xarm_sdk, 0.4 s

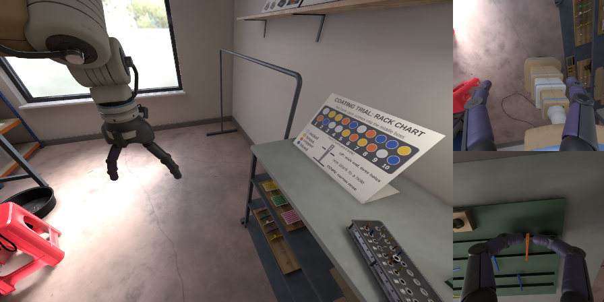R 35 -814 839, 0 0 -100, -99 -14 0, 13, tips 0 -15 130, 0 14 131. L 400 177 1058, 0 0 -100, 0 -100 0, 126, tips 0 75 146, 0 -74 147. Base. Head -2 36. Camera 111 -6 1334, 81 -2 -59, -3 -100 0
right.set_servo_cartesian([35.3, -813.6, 838.5, -179.9, 0.1, -82.2])
right.set_gripper_position(88)
right.move_thumb(0.0, -15.2, 130.2)
right.move_index(0.0, 14.4, 130.6)
left.set_servo_cartesian([399.7, 176.7, 1058.1, -179.9, 0.1, 0.0])
left.set_gripper_position(850)
left.move_thumb(0.0, 74.6, 146.0)
left.move_index(0.0, -74.0, 146.6)
base.move(0.0, 0.0, 0.0)
head.move(-1.8, 36.2)

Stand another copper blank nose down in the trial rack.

right.set_servo_cartesian([35.6, -812.9, 835.8, -179.9, 0.0, -82.3])
right.set_gripper_position(71)
right.move_thumb(0.0, -12.6, 130.0)
right.move_index(0.0, 11.8, 130.4)
left.set_servo_cartesian([399.8, 176.9, 1058.0, -179.9, 0.1, 0.0])
